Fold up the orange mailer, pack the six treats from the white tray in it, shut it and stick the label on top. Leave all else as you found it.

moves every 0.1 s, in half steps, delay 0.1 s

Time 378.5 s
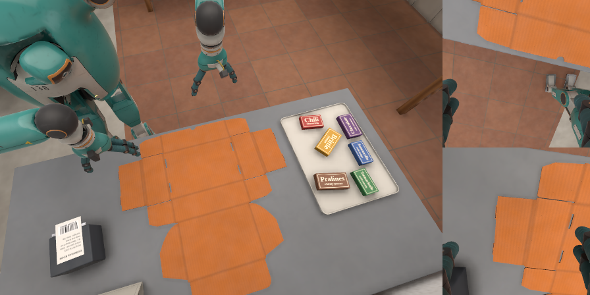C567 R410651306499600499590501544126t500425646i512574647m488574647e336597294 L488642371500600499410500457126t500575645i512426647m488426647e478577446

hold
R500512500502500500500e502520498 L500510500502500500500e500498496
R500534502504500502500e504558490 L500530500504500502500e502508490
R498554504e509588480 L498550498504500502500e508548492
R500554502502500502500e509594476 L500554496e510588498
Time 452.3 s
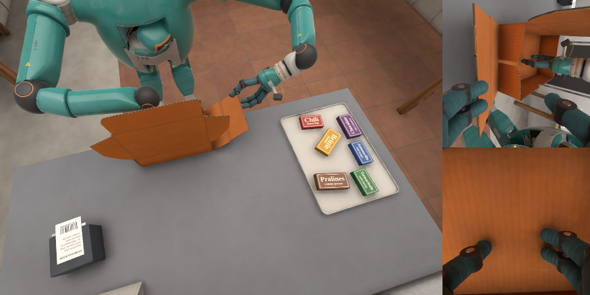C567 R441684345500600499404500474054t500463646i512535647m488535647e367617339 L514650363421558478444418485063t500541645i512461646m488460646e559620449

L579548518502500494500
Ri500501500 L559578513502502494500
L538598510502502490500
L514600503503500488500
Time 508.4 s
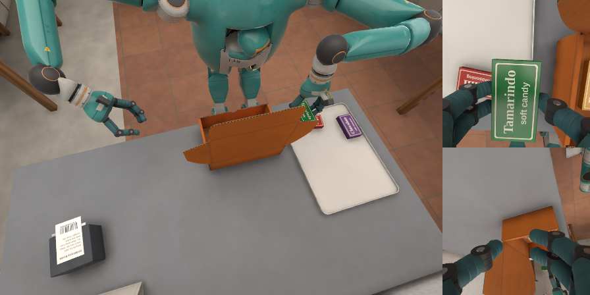C567 R430641331565575489516500599029t500476645i512523646m488523647e383573408 L564654352503599486403500476044t500529645i512469646m488469646e634603386

L397498473e409510428
L399496473e407506437
L397494475e405498445
L397496477
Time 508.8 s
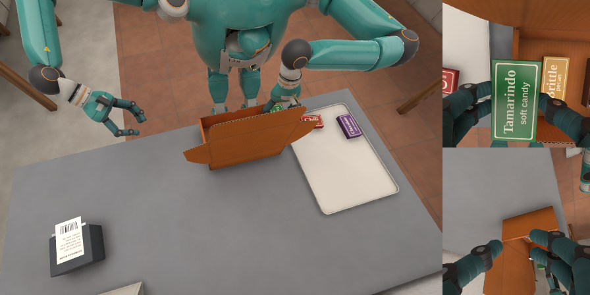C567 R430641331565575489516500599029t500476645i512523646m488523647e383573408 L541653346504599487403500477044t500529645i512469646m488469646e614605370

L401500477
L437538485
L474578495
L496598500
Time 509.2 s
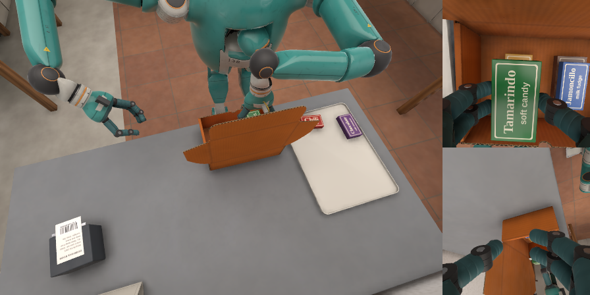C567 R429641331565575489516500599029t500476645i512523646m488523647e383573408 L524659342504599487403501477044t500529645i512469646m488469646e595606362

L500596500
L500572500
L500544500
L502520500
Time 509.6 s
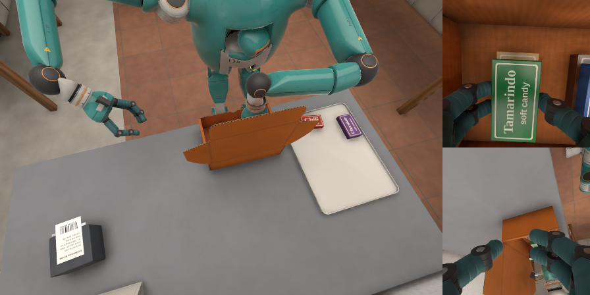C567 R430641331565575489516500599029t500476645i512523646m488523647e383573408 L523677342503599487403500477044t500529645i512469646m488469646e595617363

L502506500
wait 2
Lt500478493i500520495m500519495
Lt500492498i500507499m500506499
Lt500501500i500499500m500499500
Lt500502500i500498500m500498500
Lt500502500i500497500m500497500
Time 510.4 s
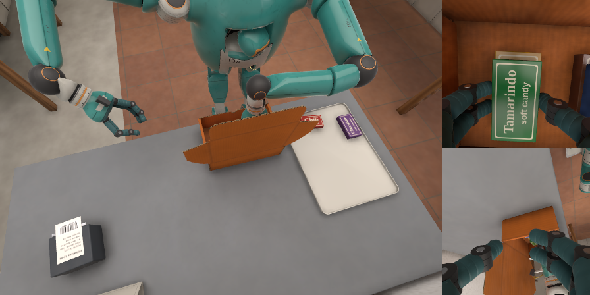C567 R430641331565575489516500599029t500476645i512523646m488523647e383573408 L524678342503599486403500477046t500531645i512468647m488468646e595619363

Lt500503500i500496500m500496500
Lt500508500i500494500m500493500
Lm500495500
Li500497500
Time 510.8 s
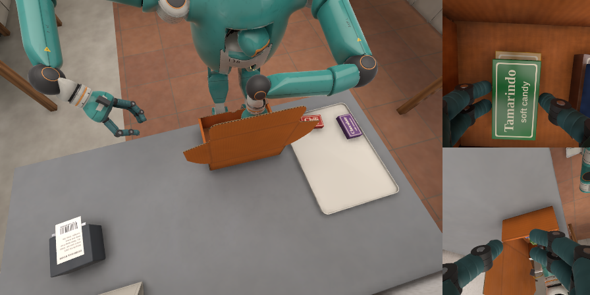C567 R430641331565575489516500599029t500476645i512523646m488523647e383573408 L524678342503599486403500477055t500535645i512463647m488463646e595619363

Li500499500
L498492500
L494454500
L492412500
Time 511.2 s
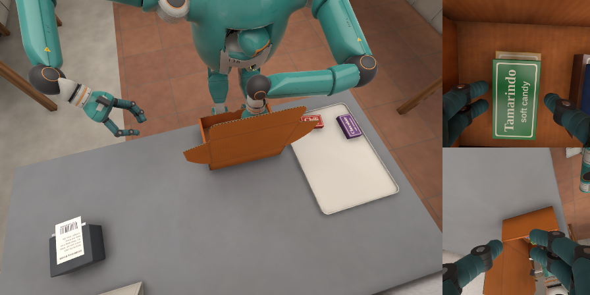C567 R430641331565575489516500599029t500476645i512523646m488523647e383573408 L524678342503599486403500477062t500540645i512461647m488461646e595618363

L502394500
L522402505
L557438513
L591478520
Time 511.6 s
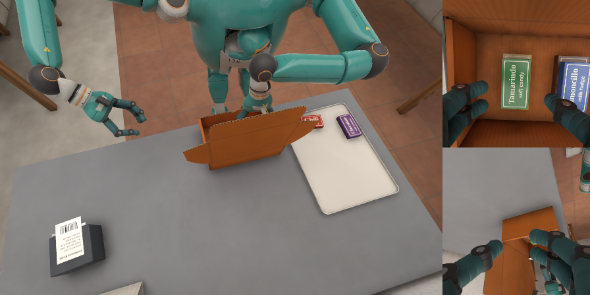C567 R430641331566575489516500599029t500476645i512523646m488523647e383573408 L525657343503599486403500477063t500540645i512461647m488461646e596607362

L607498523
L609500525t500504500i500496500m500496500
L599500523502496500500t500513500i500487500m500487500
L591498520502490498500t500520500i500480500m500480500
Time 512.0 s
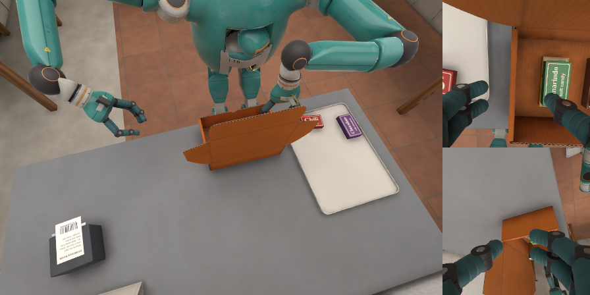C567 R430641331566575489516500599029t500476645i512523646m488523647e383573408 L546654347503599486403499477064t500541645i512460647m488460646e617605371

L581498514500482498500t500525500i500478500m500476500
L570502509500474500500t500519500i500480499m500483500
L560504505500468500500m500488499
L554506503502464498500t500505500m500494500
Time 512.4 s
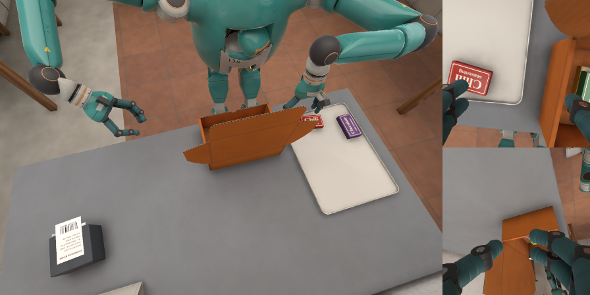C567 R430641331566575489516500599029t500476645i512523646m488523647e383573408 L564654351504599487407499464115t500568645i512435647m488435647e632604383

L550506502502462498500i500498500m500497500
L550504502500462500500t500501500
L552504503500462500500
L552504505500462500500
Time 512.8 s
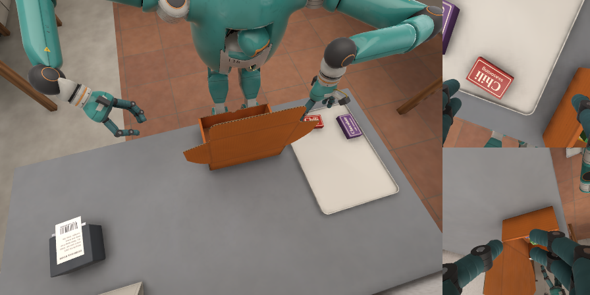C567 R430641331566575489516500599029t500476645i512523646m488523647e383573408 L576655352508599489420500440126t500572645i512429646m488429647e638603391

L552504503500462500500
L552504503500462498500e520484533
L552504503500462498500
L550504502500462500500
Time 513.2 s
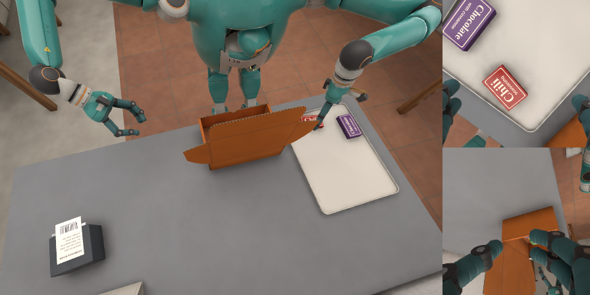C567 R430641331566575489516500599029t500476645i512523646m488523647e383573408 L588656352511599492441500419126t500572645i512429647m488429647e643601399

L552504503500462500500
L552504503500462500500
L552504505500462500500
L552504505500464498500
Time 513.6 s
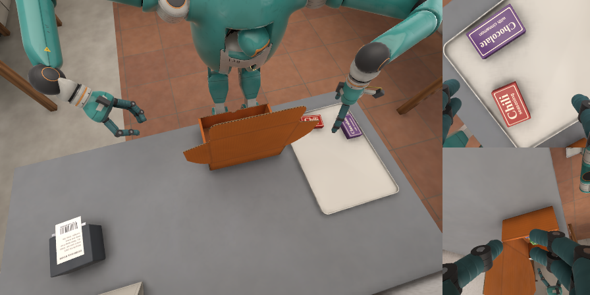C567 R430641331566575489516500599029t500476645i512523646m488523647e383573408 L599657353513599496467500406126t500572645i512429647m488429647e647598406

L552504503500464498500
L552504503500462500500
L552504503500462500500
L552504503500462500500
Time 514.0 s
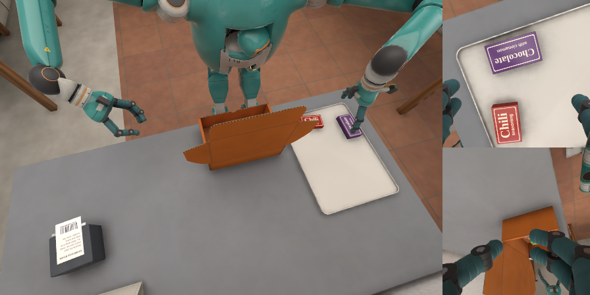C567 R430641331566575489516500599029t500476645i512523646m488523647e383573408 L611658354514599500495500400126t500572645i512429647m488429647e650597412

L552504503500462500500
L548504502500466498500
L530502501500478498500
hold
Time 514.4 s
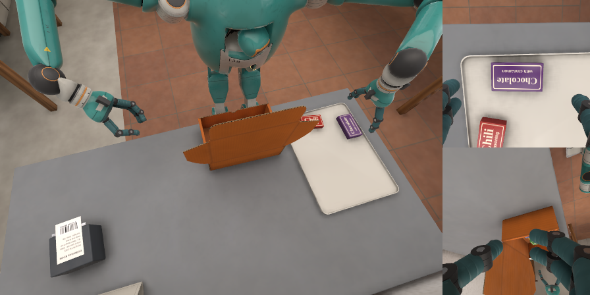C567 R430641331566575489516500599029t500476645i512523646m488523647e383573408 L622659354513599504524500403126t500572645i512429647m488429647e651595417

hold
hold
L498542500500504500500t500494500i500505500m500505500
L498582500500506500500
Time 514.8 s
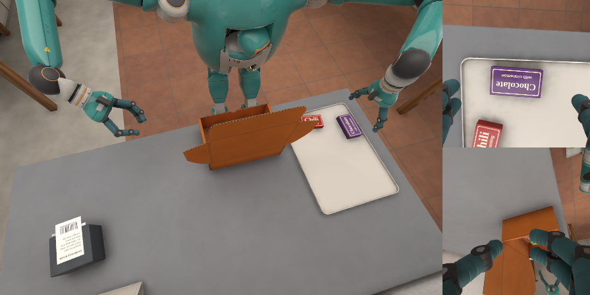C567 R430641331565575489516500599029t500476645i512523646m488523647e383573408 L623659355513599504527500404126t500572645i512429647m488429647e651595417

L498592500500506500500t500495500i500505500m500505500
L500580498t500498501i500502501m500502501e500526494
L500564500t500490503i500508502m500508502
L500544500t500500501i500502500m500502500
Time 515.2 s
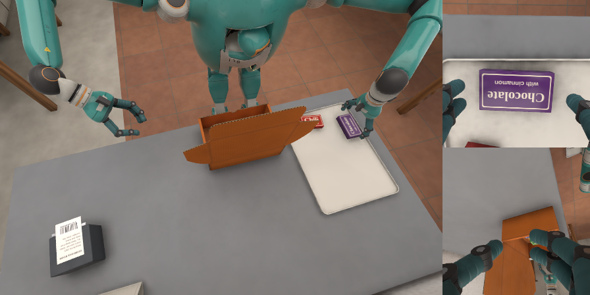C567 R430641331565575489516500599029t500476645i512523646m488523647e383573408 L623677354514599504523501403114t500566646i512435647m488435647e651602415

L498524500t500494501i500507501m500506501
L500508500t500502499i500499499m500498499
Lt500503498i500496499m500497499
Lt500501498i500500499m500501499
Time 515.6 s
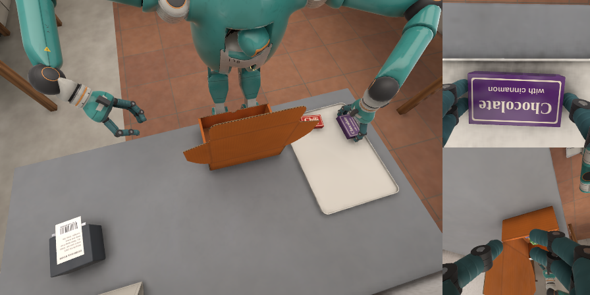C567 R430641331565575489516500599029t500476645i512523646m488523647e383573408 L623683354514599504523500403104t500561647i512441648m488439648e651605414

Lt500490499i500510499m500510499
Lt500488500
Lt500496500i500501500m500501500
Lt500487501i500508502m500507502
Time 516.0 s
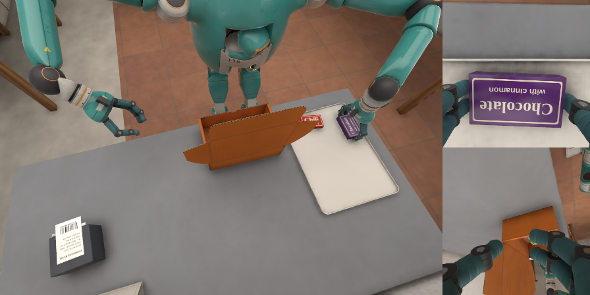C567 R430641331565575489516500599029t500476645i512523646m488523647e383573408 L623683354514599504523500403096t500558646i512444646m488444646e651605414

Lt500473500i500520502m500518502
Lt500466498i500527501m500526501
Li500527500m500526500
Lt500465496i500530499m500528499
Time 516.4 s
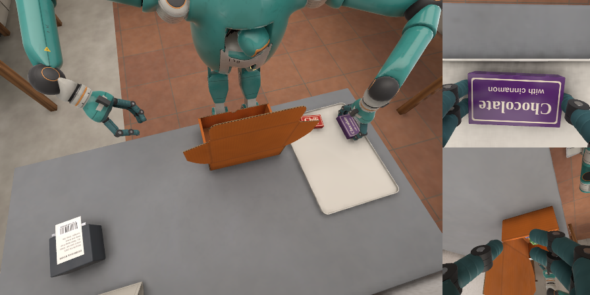C567 R430641331565575489516500599029t500476645i512523646m488523647e383573408 L623683354514599504523500403094t500555646i512444647m488444647e651605414

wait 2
L508454500
L508410500
L476406499
L440432497
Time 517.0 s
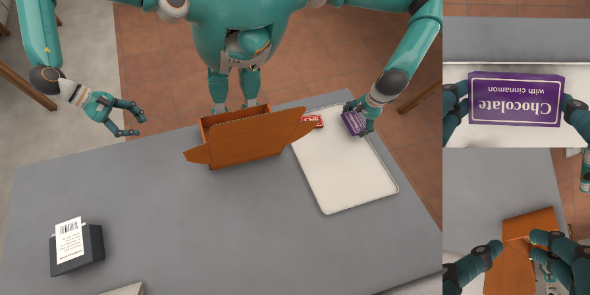C567 R430641331566575489516500599029t500476645i512523646m488523647e383573408 L624673354514599503524500403093t500555646i512444647m488444647e651600416

L412462494
L396484491
L394486493e469518430
L398480493e465512430
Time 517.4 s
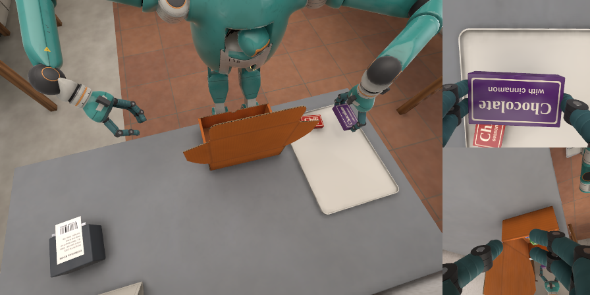C567 R430641331565575489516500599029t500476645i512523646m488523647e383573408 L607664353514599503523500403093t500555646i512444647m488444647e648601407

L400478493e457512428
L398480493
L398476493
L398478495e439484429
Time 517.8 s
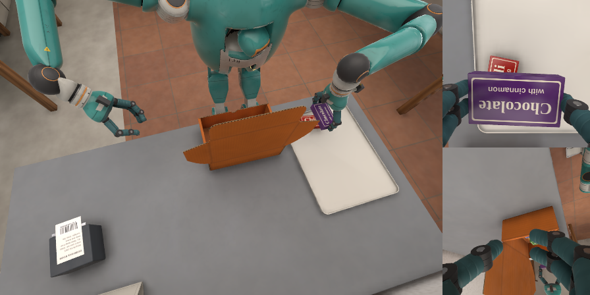C567 R430641331565575489516500599029t500476645i512523646m488523647e383573408 L584659352514599503523500403093t500555646i512444647m488444647e638604391

L400478493e433472433
L398480491e427468436
L399488487e421476440
L401492481
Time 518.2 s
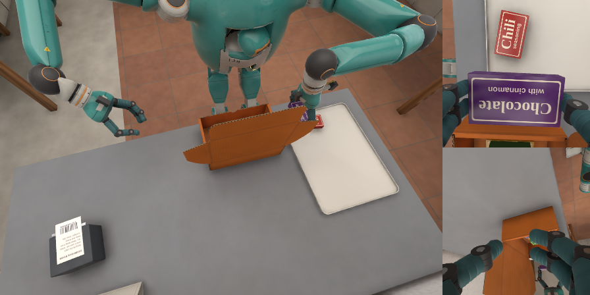C567 R430641331565575489516500599029t500476645i512523646m488523647e383573408 L562654350514599504524500403093t500555646i512444647m488444647e623600376

L399498477
L399500477
L401500477
L401500477
